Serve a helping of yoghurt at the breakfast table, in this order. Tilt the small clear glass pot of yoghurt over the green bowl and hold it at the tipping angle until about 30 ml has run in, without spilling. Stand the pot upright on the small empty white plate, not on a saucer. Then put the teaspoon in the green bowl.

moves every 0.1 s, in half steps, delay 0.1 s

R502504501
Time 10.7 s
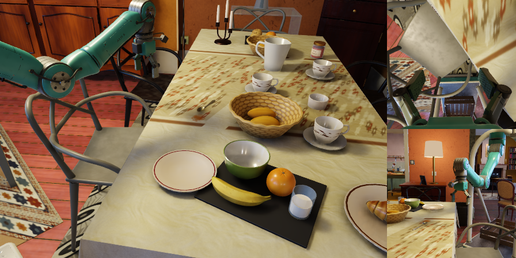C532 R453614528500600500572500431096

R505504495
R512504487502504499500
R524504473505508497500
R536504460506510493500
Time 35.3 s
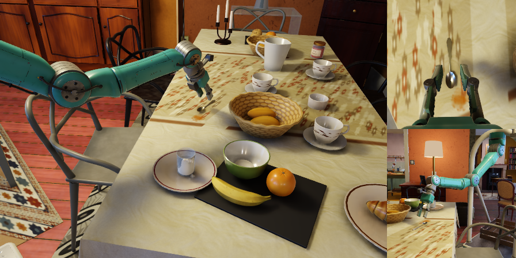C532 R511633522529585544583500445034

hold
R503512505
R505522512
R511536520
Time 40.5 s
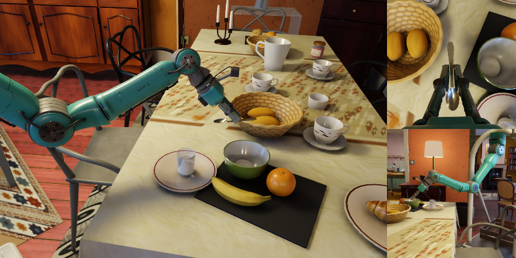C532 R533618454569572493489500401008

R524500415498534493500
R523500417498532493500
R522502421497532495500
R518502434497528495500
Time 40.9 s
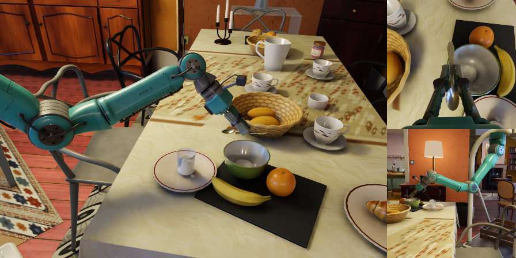C532 R538617435568569475465500406008

R514502448497522497500
R511502461497516497500
R509504475499510498500
R505504489
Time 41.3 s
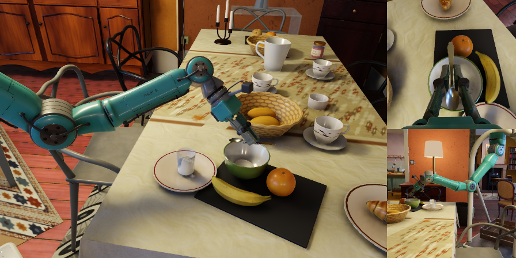C532 R541617423565566462449500414008

hold
R502504499
hold
hold
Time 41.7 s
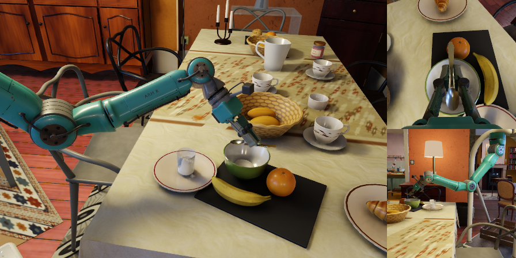C532 R541617421565566461448500415008

hold
hold
R504512501498500499500
R504520501495500495500
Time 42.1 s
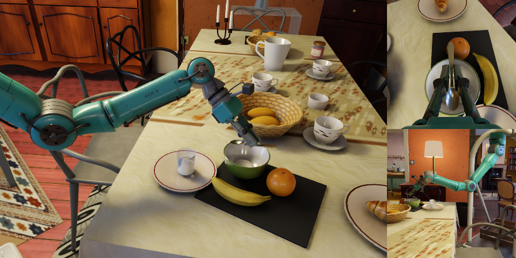C532 R541617421565566461448500415008

R501534502493500488500
R499548504490500485500
R501552504490500485500
R503548503493500488500
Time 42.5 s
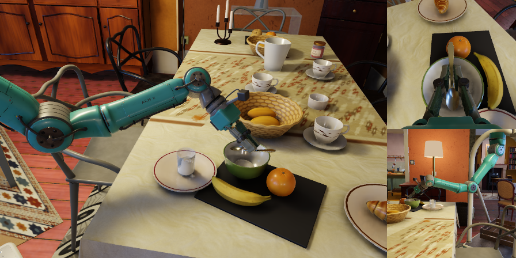C532 R541623422569559457448500415008

R502540501496500493500
R502526499
R502514499
R502510501500500500500
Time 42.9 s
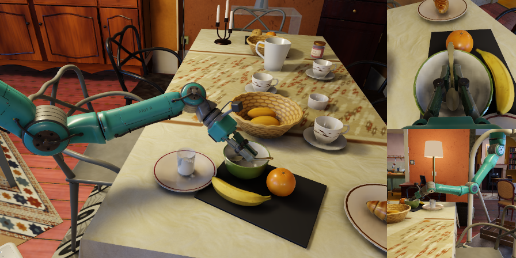C532 R541630422573552455448500415008

R502508501
hold
R502508499499500502522
hold
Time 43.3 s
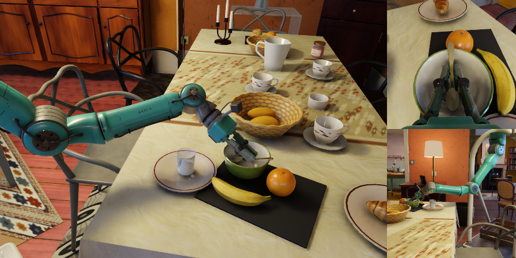C532 R541630422573552455448500415008

hold
hold
R502504501
hold
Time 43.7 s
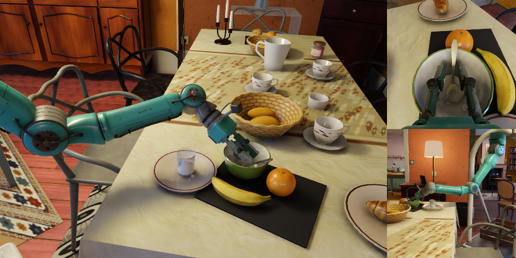C532 R541631422573552455448500415030

hold
hold
R502496501499500502500
R502482501501500504500
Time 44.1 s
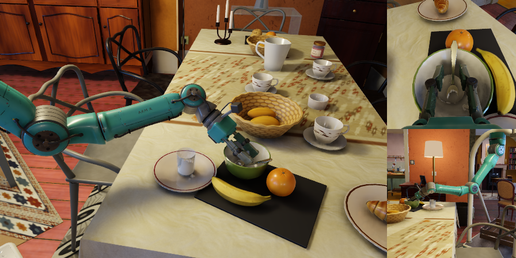C532 R541631422573552455448499415030

R502462501499500510500
R499446498498500514540
R485436496496500522540
R469436493494500528540
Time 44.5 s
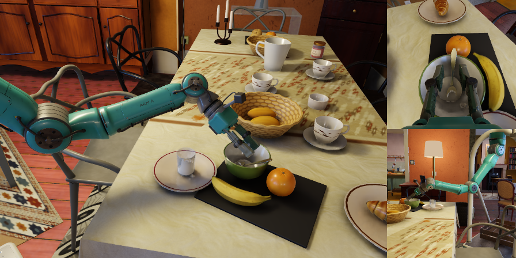C532 R540622422569556455448496415030

R465446492494500528540
R467462493495500524540
R477476494495502517536
R487488496497502512500
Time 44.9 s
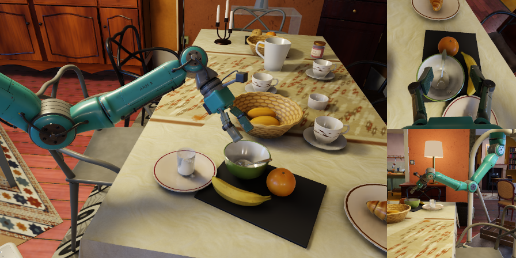C532 R532609420557567453451482415088

R496498499
hold
hold
hold
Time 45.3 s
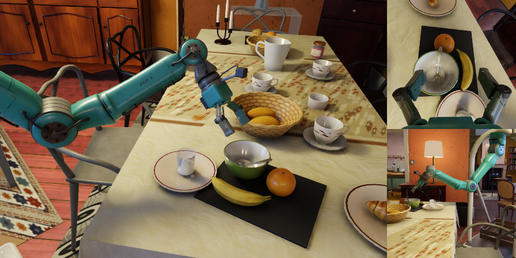C532 R531608420555569452451480415096

hold
R504502499
hold
hold
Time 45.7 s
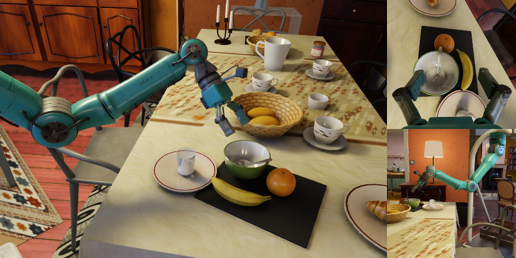C532 R531607420555569452451480415096

hold
hold
hold
hold
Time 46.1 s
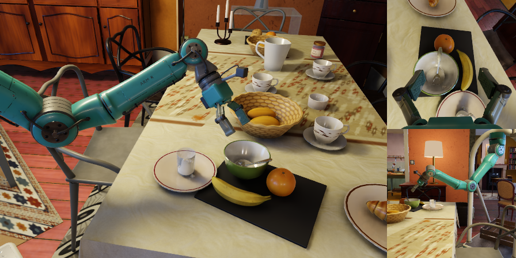C532 R531607420555569452451480415096

hold
hold
hold
hold
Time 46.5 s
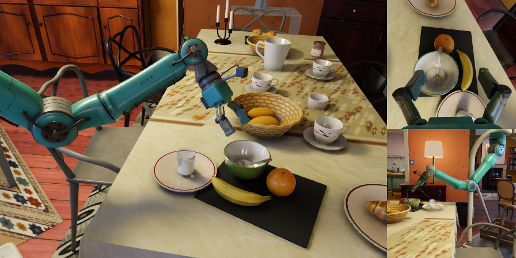C532 R531607420555569452451480415096

hold
hold
hold
hold
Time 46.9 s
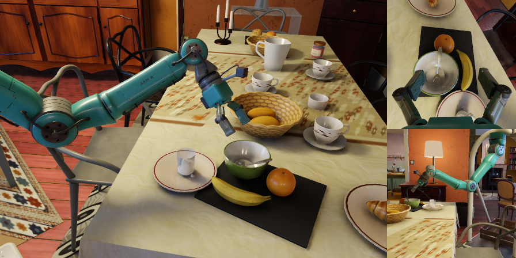C532 R531607420555569452451480415096

hold
hold
hold
hold
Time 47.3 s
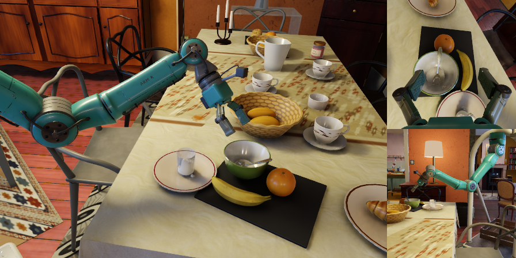C532 R531607420555569452451480415096

done
